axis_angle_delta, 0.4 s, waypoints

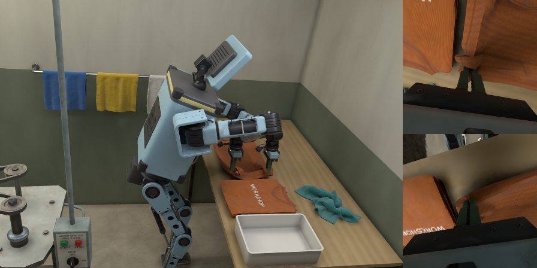R 307 -32 867, -1 -7 -100, -1 100 -7, 3. L 511 -44 868, 1 -9 -100, 1 100 -9, 8. Base. Camera -243 -1679 1981, 19 86 -47, 98 -15 11

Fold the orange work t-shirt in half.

right position: 0.8 0.1 0.0; gripper: 0.3
left position: 0.8 0.0 0.1; rotation: -0.36 -0.79 0.50 0.2; gripper: 0.6
base: -0.8 -0.1 0.0
